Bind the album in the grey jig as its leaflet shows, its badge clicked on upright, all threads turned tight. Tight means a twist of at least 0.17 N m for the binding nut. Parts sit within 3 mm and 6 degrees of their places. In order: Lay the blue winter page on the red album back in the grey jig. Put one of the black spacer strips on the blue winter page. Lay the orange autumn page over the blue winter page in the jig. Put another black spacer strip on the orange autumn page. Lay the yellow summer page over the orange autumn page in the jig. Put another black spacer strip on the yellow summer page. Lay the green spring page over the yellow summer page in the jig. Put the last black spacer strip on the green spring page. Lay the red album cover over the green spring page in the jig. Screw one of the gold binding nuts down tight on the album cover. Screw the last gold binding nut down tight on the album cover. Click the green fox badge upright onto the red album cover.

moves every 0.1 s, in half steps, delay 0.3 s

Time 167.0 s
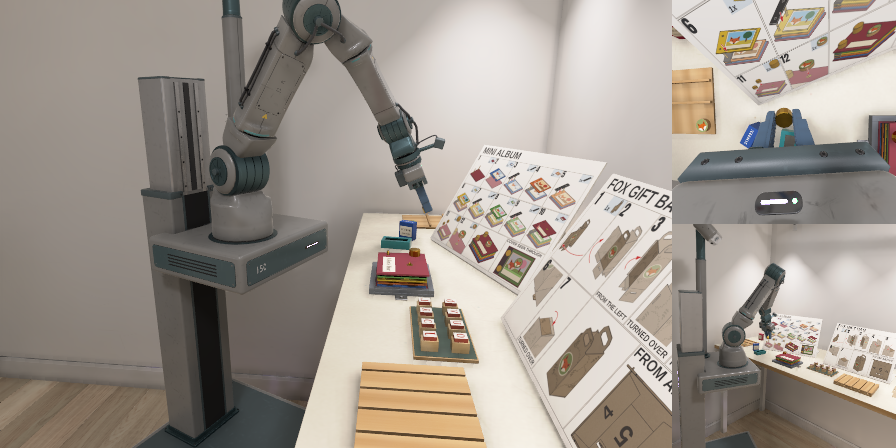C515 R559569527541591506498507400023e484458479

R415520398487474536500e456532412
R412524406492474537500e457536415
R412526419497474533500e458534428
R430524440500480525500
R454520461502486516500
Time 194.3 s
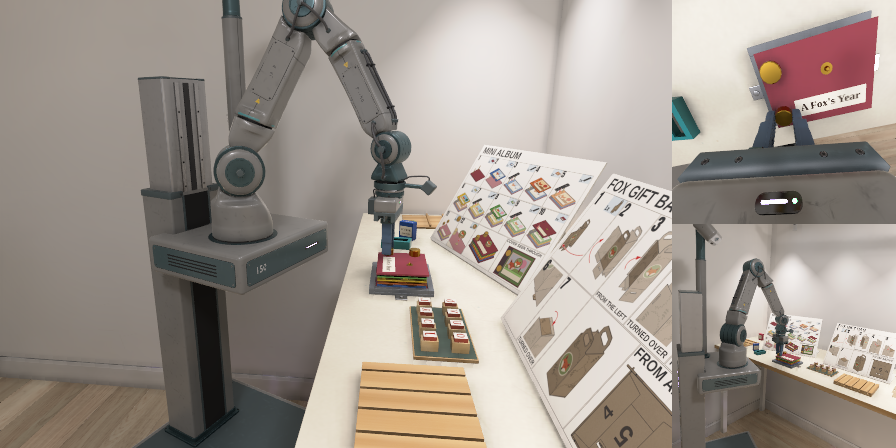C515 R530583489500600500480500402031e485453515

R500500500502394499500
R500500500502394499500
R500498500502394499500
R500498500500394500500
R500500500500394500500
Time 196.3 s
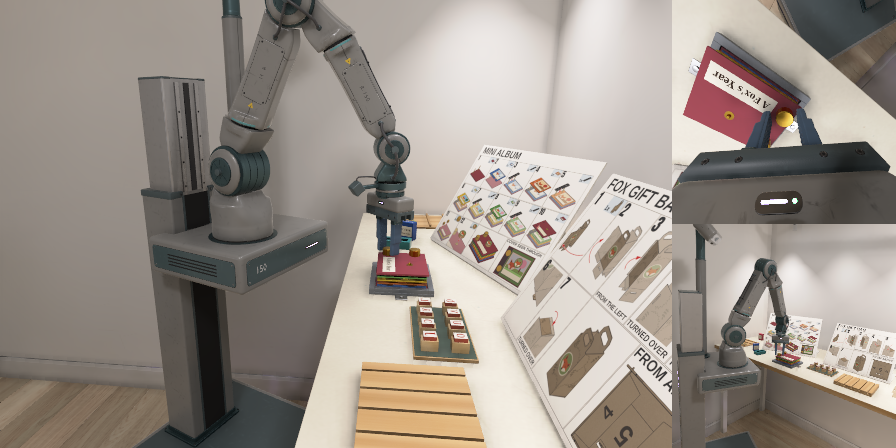C515 R530583489500600500438500579035e479453489

R501498502500394500500
R500500500502394499500
R499500498502394499500
R498500501500394500500
R501500502500394500500
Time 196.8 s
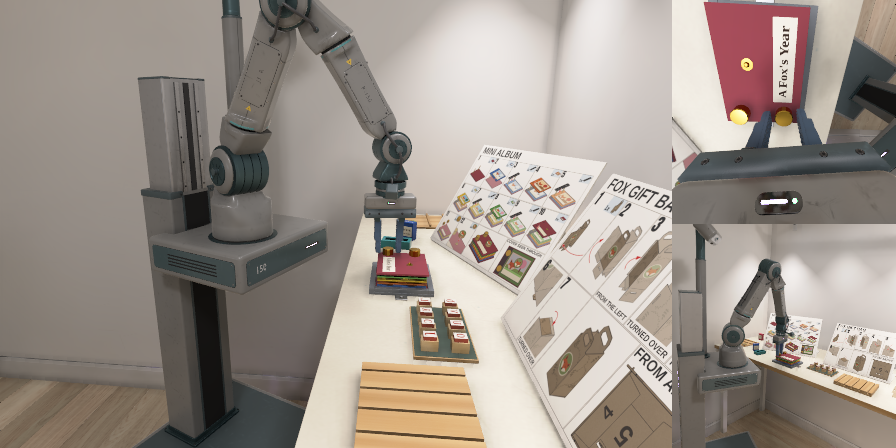C515 R530583489500600500402500480035e477455479

R500500500502394499500
R499500498502402499500e488524443
R500500500502440499500
R500500500500480500500
hold
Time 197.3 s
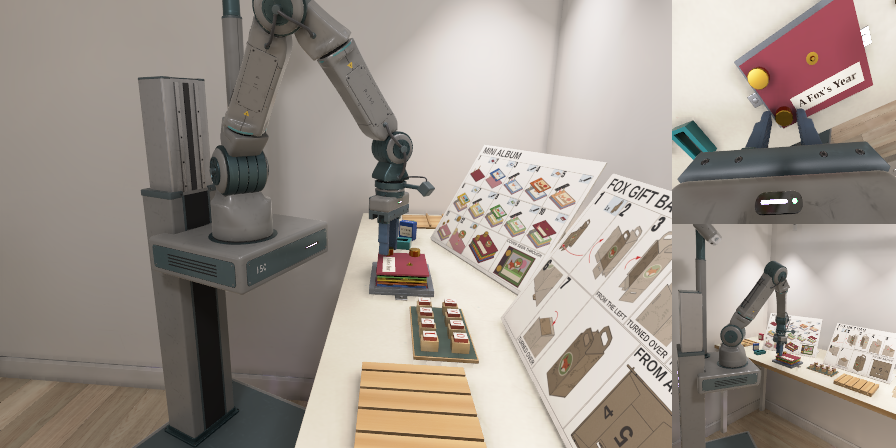C515 R530583489500600500463500407035e475460467

R500500500500500500500
hold
R500500500
R500500500500508500479
R500500500500546500500
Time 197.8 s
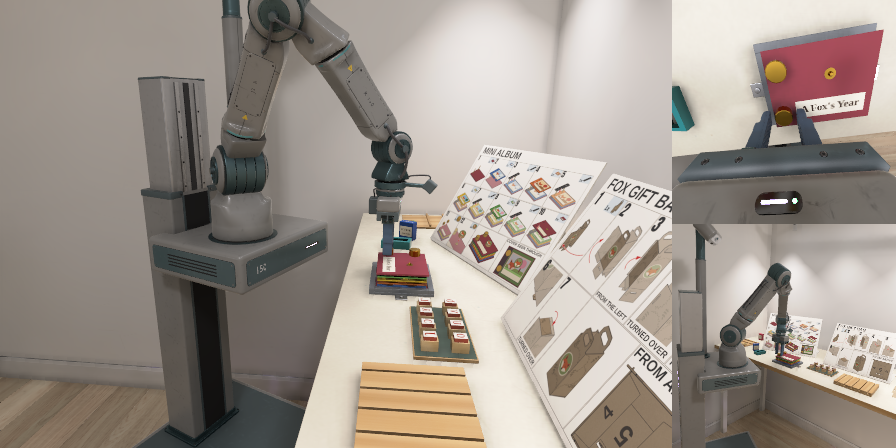C515 R530583489500600500481500402035e474460465

R500500500500586500500
R499500498498606501500
R499500498498608501500
R499500498498608501500
R499500498498608501500
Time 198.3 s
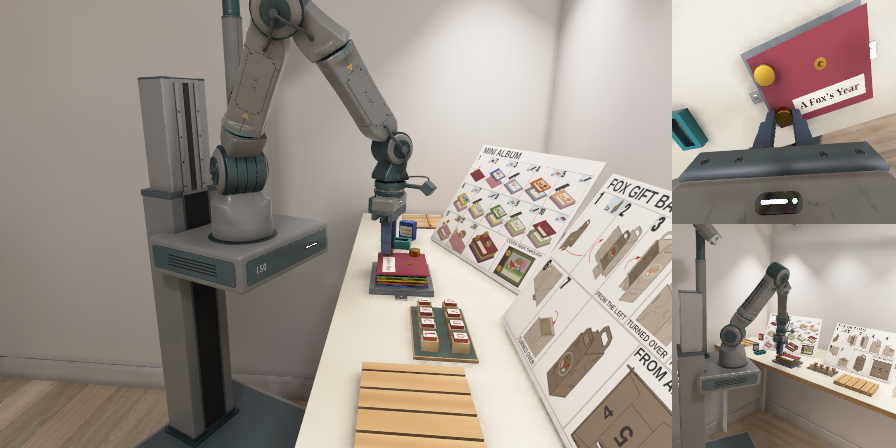C515 R530583489500600500441500419023e475457471

R499500498498608501500
R499500498499608503500
R499500498499608503500
R499500498499608503500
R499500498499608503500
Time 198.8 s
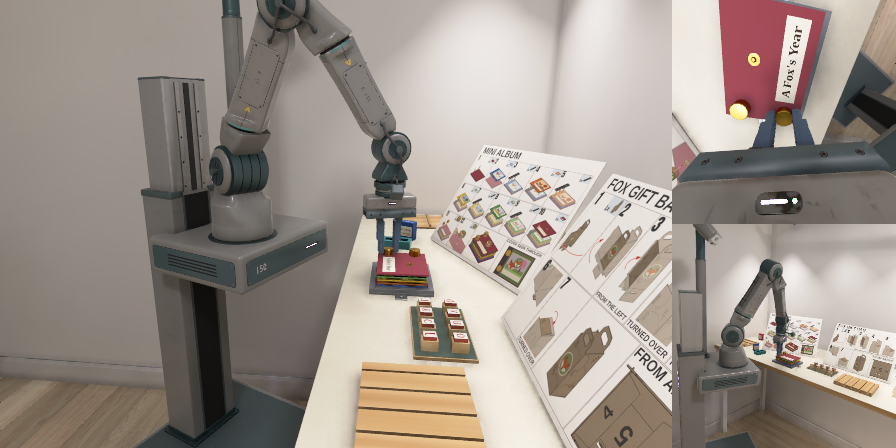C515 R530583489501600500400501497023e477454480

R499500498499608503500
R499500498499608503500
R499500498498608501500
R499500498498608501500
R499500498498608501500
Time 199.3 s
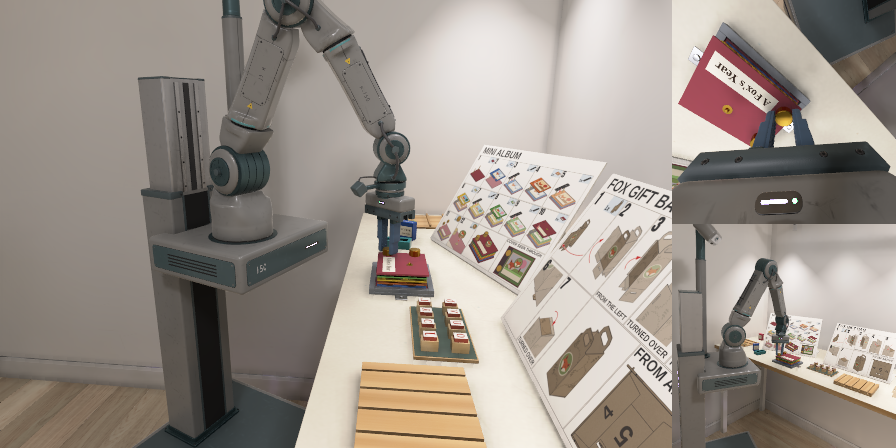C515 R530583489500600500454500589023e479452490

R499500498498608501500
R499500498498608501500
R499500498499608503500
R499502498499608503500
R499502498498608501500
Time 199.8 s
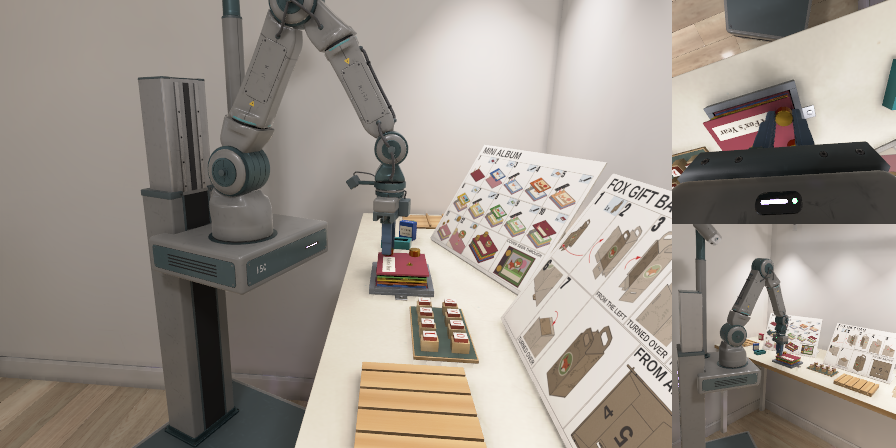C515 R530583489500600500543500590023e480452496

R499502498498608501500
R499502498498608501500
R499502498498604501500
R499502498500580500500e503502509
R500500500500466500500
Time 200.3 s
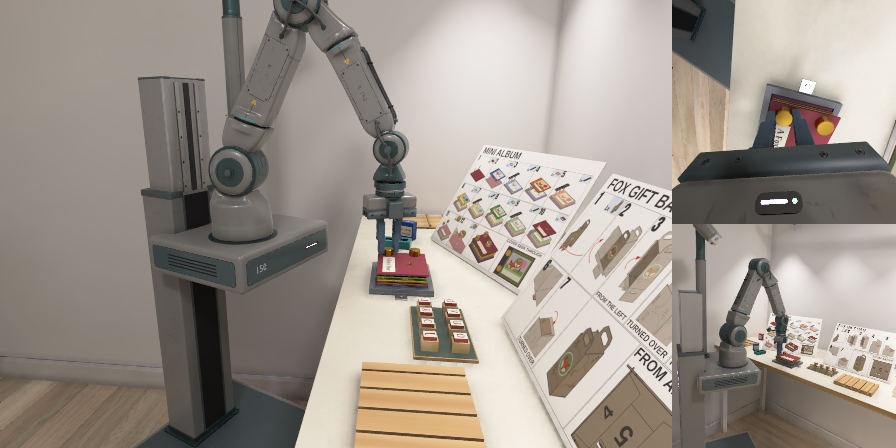C515 R530583489500600500599500511023e482452503

hold
hold
hold
hold
R503500501500498500516
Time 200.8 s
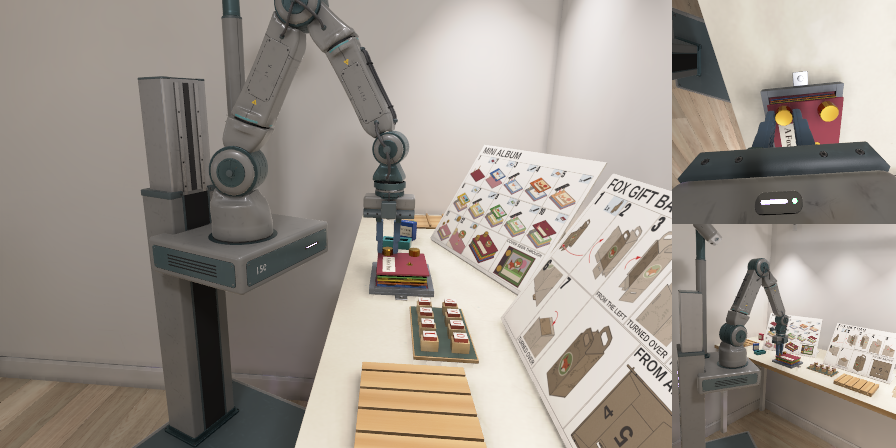C515 R529583489500600500599500486024e482452504

hold
R500500500
hold
R500492500
R503476503501500497500
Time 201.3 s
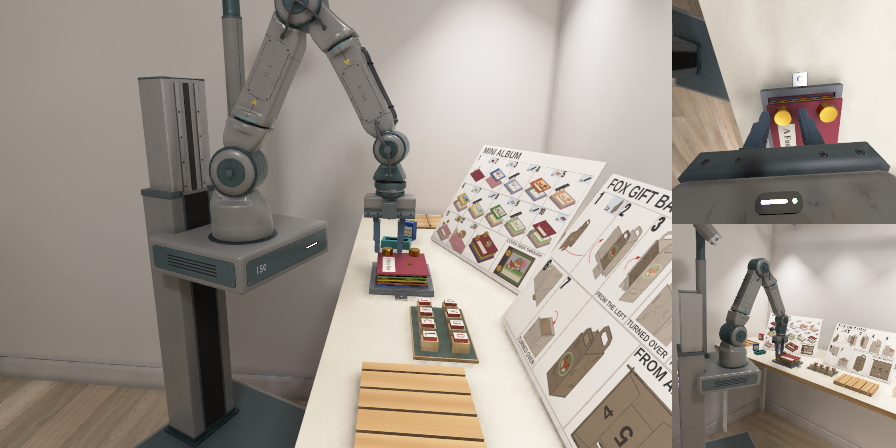C515 R530583489500600500599500487039e482452504

R518466515499498492500
R544468533496498482500
R569476556497496473505
R584480576499496468500
R584482589502496463500
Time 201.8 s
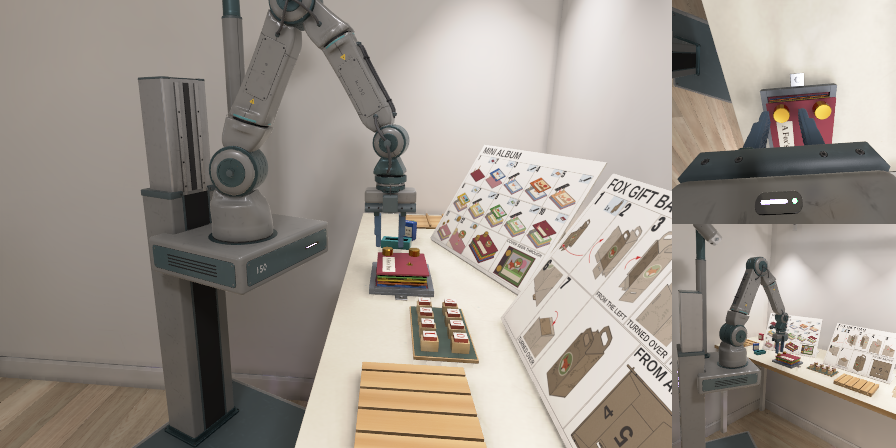C515 R533578491505600499599495488039e478450506

R578480600504494463500
R565476606508494469500
R552474613510492480500
R539476618511492488504
R528478622512494492500
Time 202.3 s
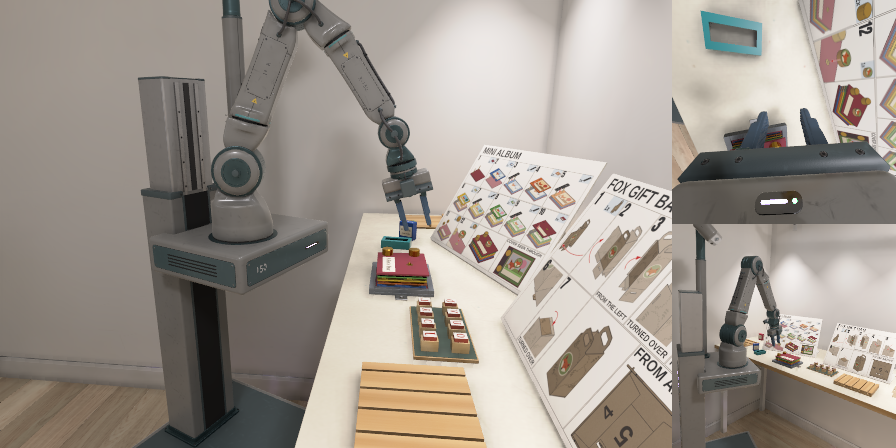C515 R552573512532595500594468492044e477450512

R519482620511494494500
R512490623511492496500
R505500623510492503500
R500512621505492513500
R497528618498492524500
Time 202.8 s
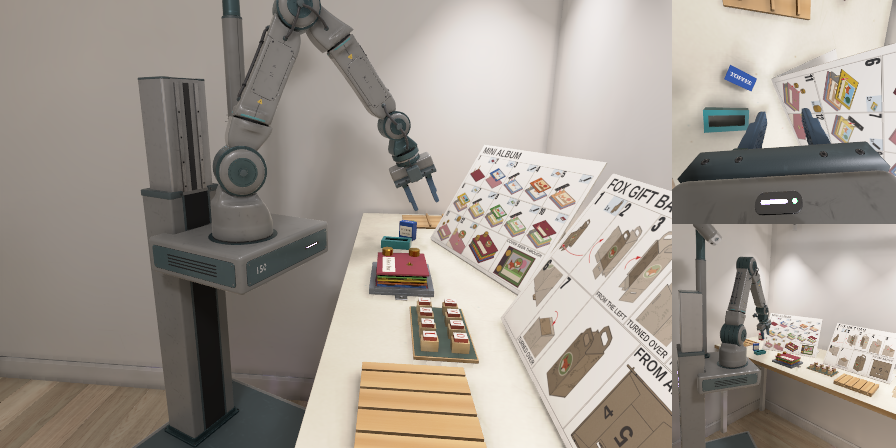C515 R562567544543590512590458494048e478451522

R497544611490494533500
R497556599484494538500
R496566580480494539500
R497564556482496532500
R497550529486498522500
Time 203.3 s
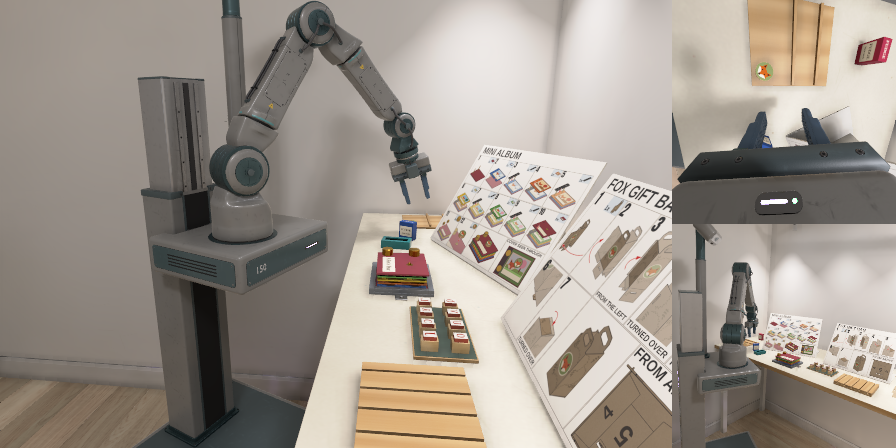C515 R562572576527595515596473499048e487459539

R497530510492498513500
R498512501
R500504500
hold
hold
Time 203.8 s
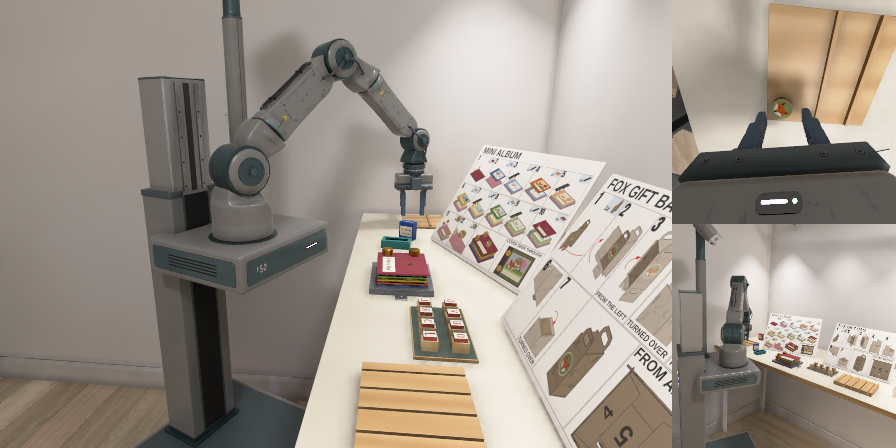C515 R562586590501600500600499505048e500476554

R499512498
R497524499
R496532499
R498528501
R500516500
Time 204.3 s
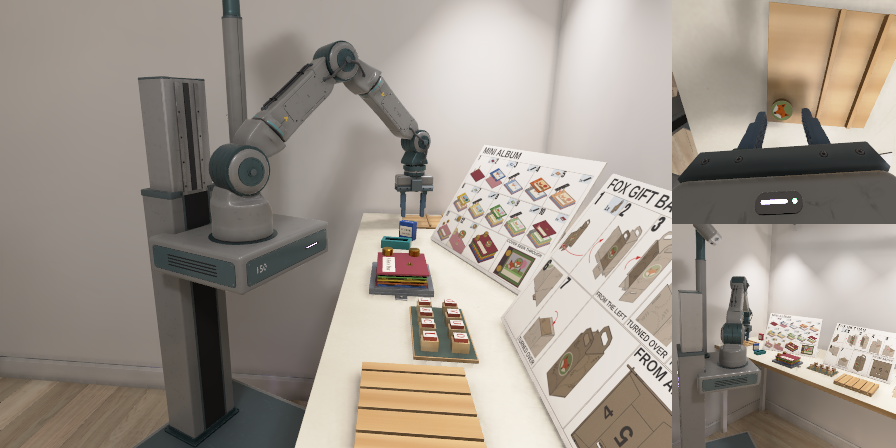C515 R562588590501600500600499505048e500476554

R500504500500500500479
hold
hold
hold
R500496500
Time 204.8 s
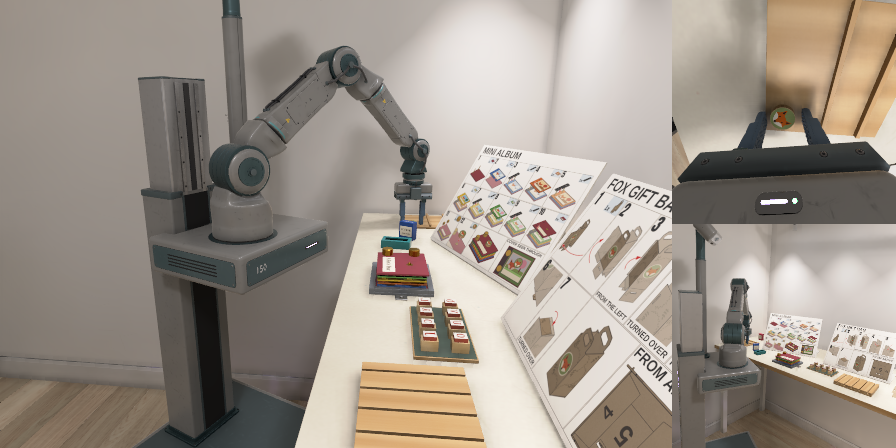C515 R561594590500600500600500505037e502479556

R500478500501502497500
R502454495504502494490
R505426477511504483500
R511412454517508471500
R514418425521510463500
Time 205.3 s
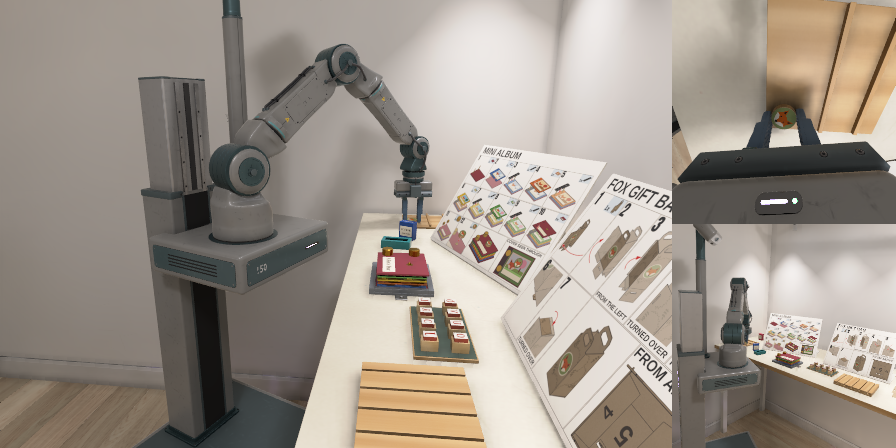C515 R561590590502600501600498504033e501478555

R518436400519510464500
R520458383513510466500
R520476376506510470500
R517490373501512478500
R514500370495512487500
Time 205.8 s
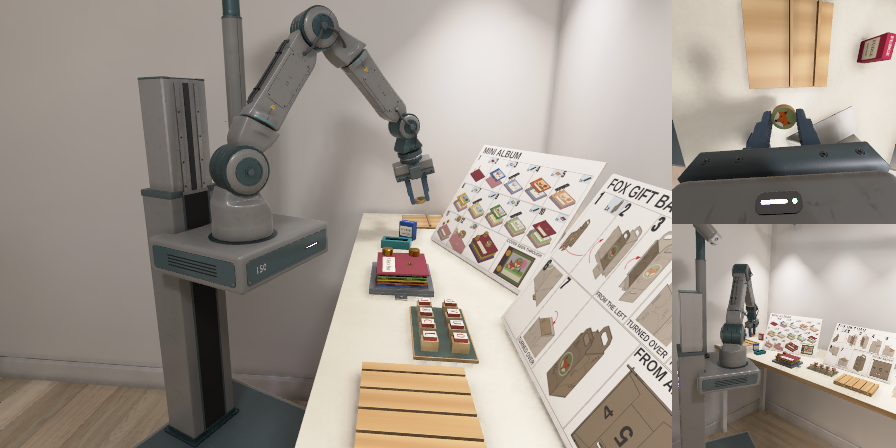C515 R565571571531594516595470494033e487459538

R507508368492512494500
R501512370491512499500
R495514370491512503500
R488516371491512503500
R480514371489512506500
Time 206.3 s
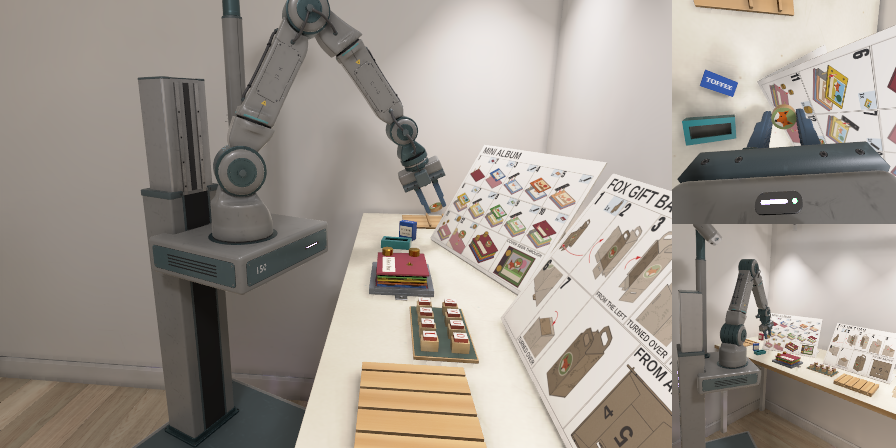C515 R568570536546589510589456485033e483453522

R470514373491512510500
R459512377494512519500
R447508379495510527500
R435504387499510532500e494500460
R425502395502510535500
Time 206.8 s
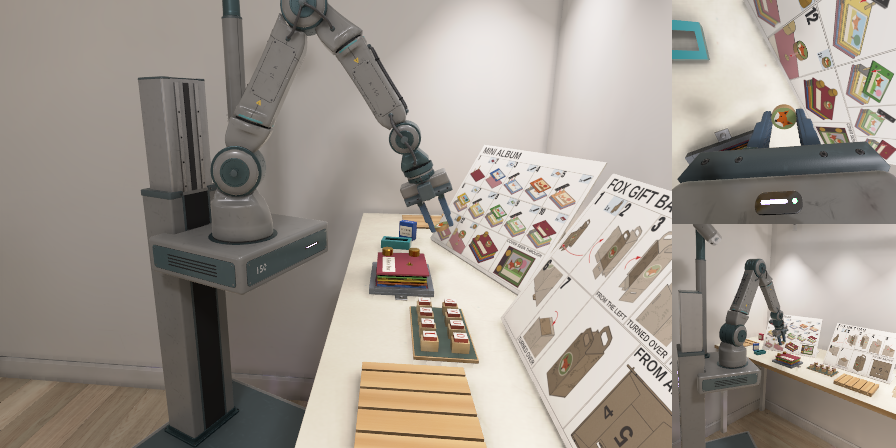C515 R561574498538593497590463478033e484452508

R419506403506510536500
R422512422508508533500
R442524450507506525500
R468530475505504515500
R486520490503504508500
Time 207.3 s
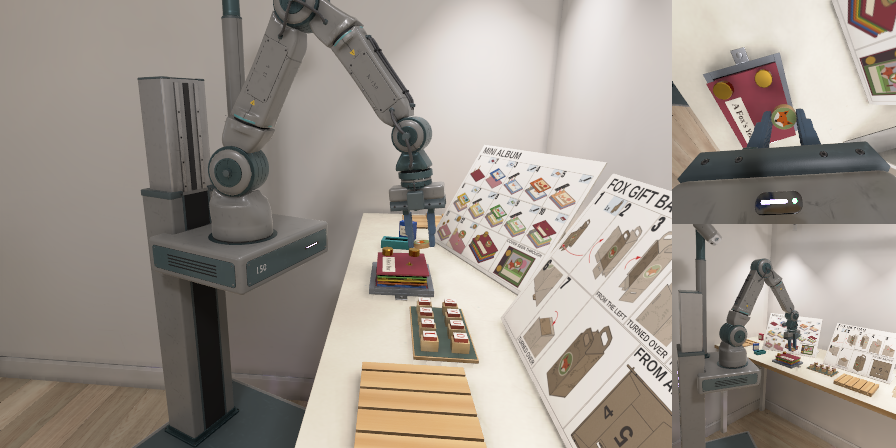C515 R543575472510599497595490470033e483453499

R497506497
hold
hold
R503504509500498500500
R506508517
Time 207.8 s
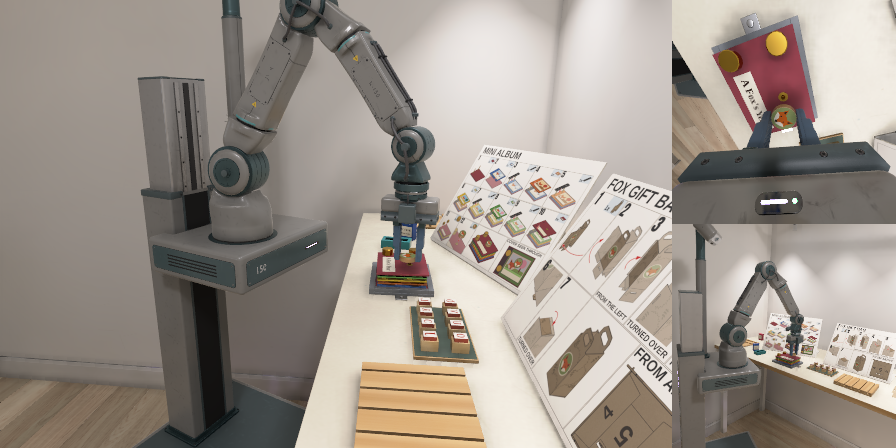C515 R537580467500600500594500467033e487455495

R507508521500498500500
R506508517
R505506513
R503506509
hold
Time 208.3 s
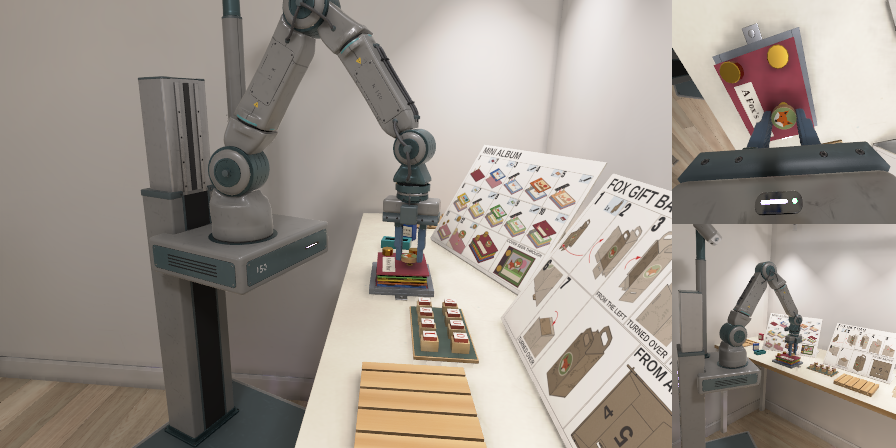C515 R538582470500600500595500468033e488456496

R500504500
R499508498
R500512500
R500514500
R500512500
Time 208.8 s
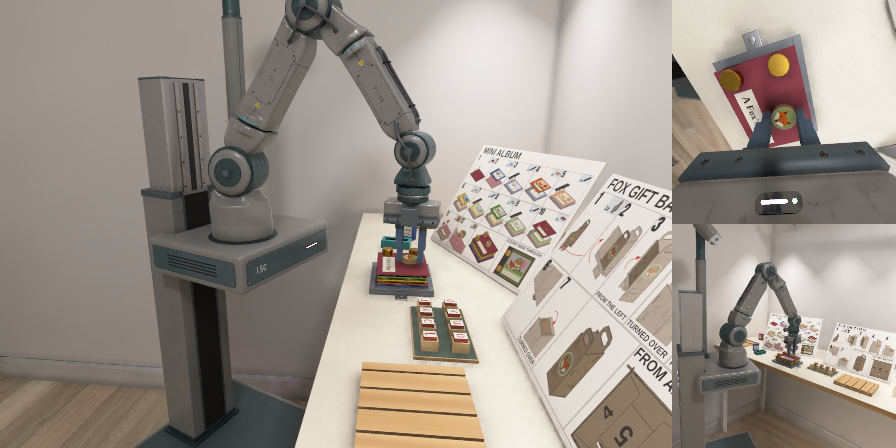C515 R539583472500600500595500468033e489456496

R500512500500498500500
hold
R500510500
hold
R500508500
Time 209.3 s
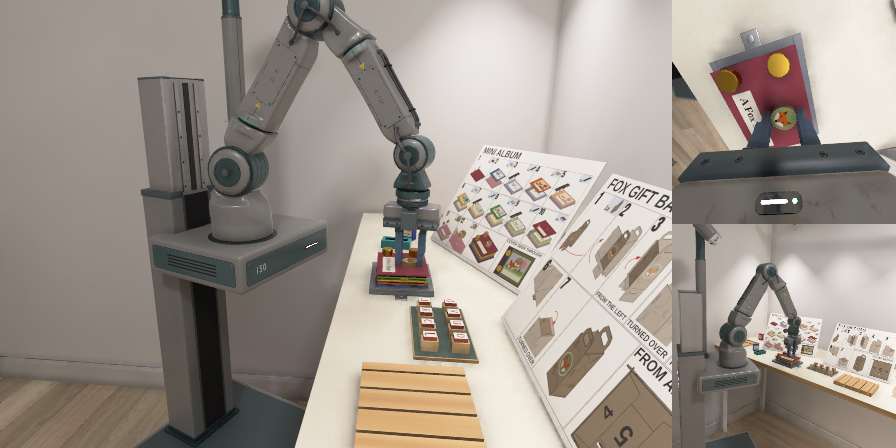C515 R539585472500600500595500469033e490457496

R500500500
R500494500
R500492500
hold
R500496500
hold
R500498500
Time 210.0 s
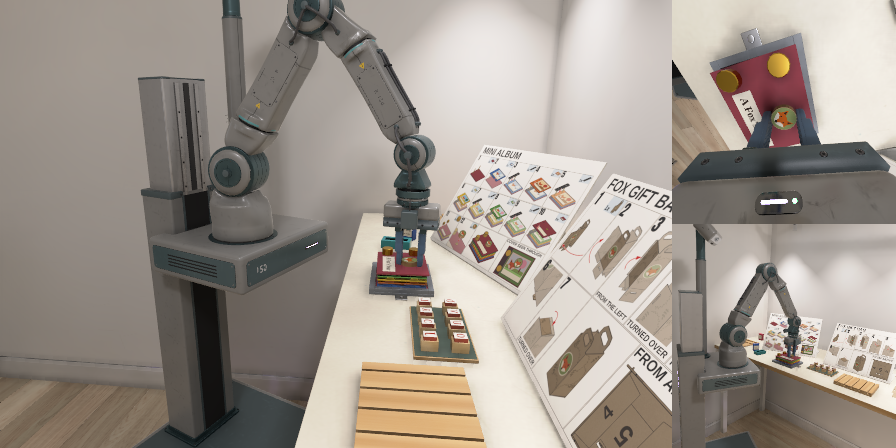C515 R539584472500600500595500469033e490457496

R500502500
R500504500502500499518
hold
R500500500
hold
R500498500500500500500
R498482501499500496500
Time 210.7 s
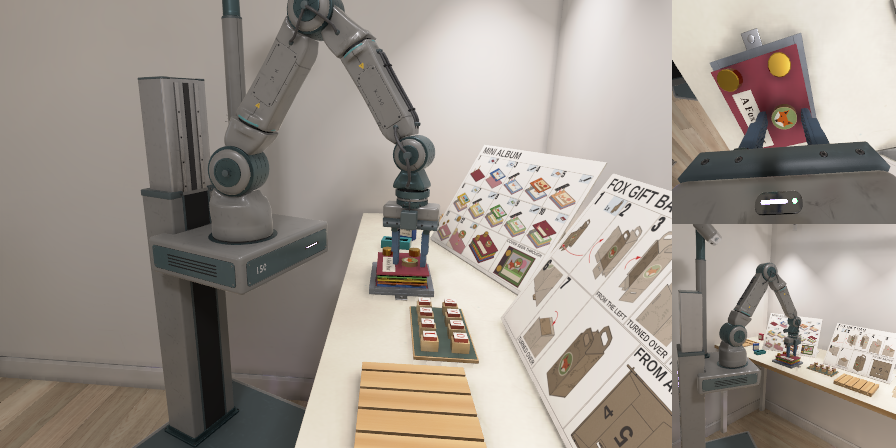C515 R539584471500600500595500469051e490457496

R496462501497500491508
R494442502491500482500
R492432503488500472509
R491426505487500469500
R489426504487500469509
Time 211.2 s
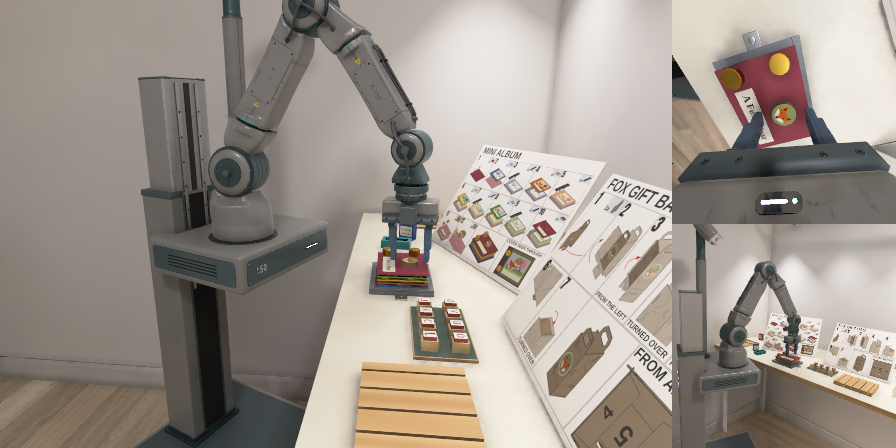C515 R539580472504600499595496469059e486454497

R491426503489500468500
R492430503489500470503
R492444503489500476500
R496462501492500484500
R500480500
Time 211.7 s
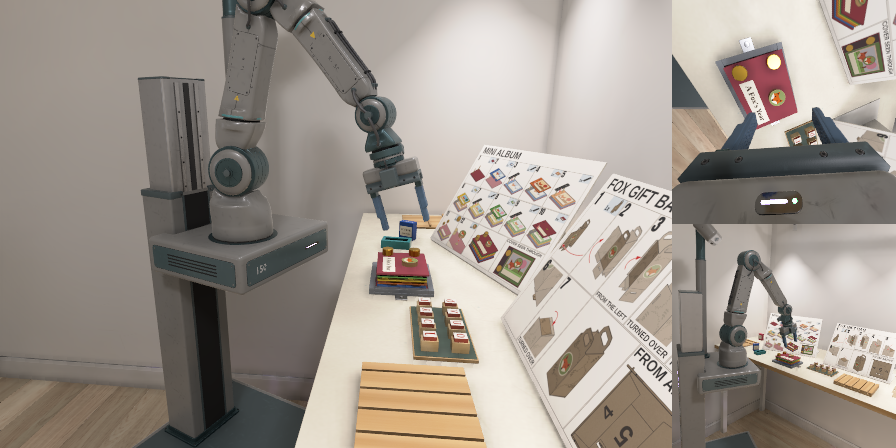C515 R536561473531594488590466471077e459445505

R500494500499500498500
hold
hold
hold
hold
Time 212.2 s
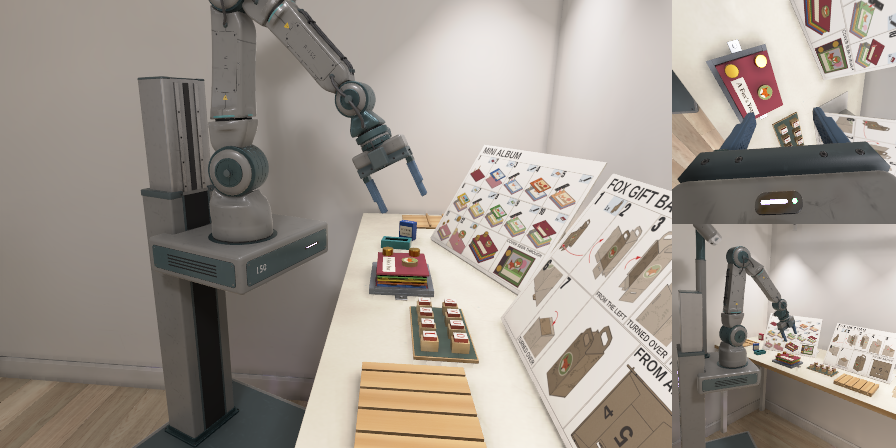C515 R535551473544588483584453474080e447443508

hold
hold
hold
hold
hold
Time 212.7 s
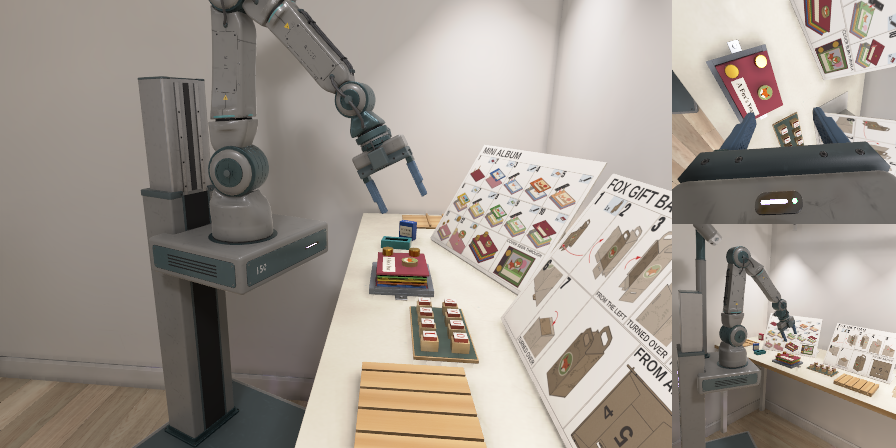C515 R535552473544588483584453474080e447443508

hold
hold
hold
hold
hold
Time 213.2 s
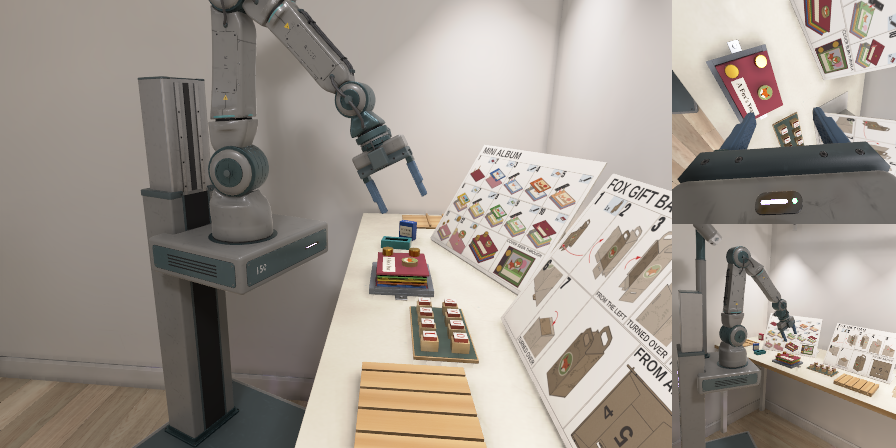C515 R535552473544588483584453474080e447443508

done
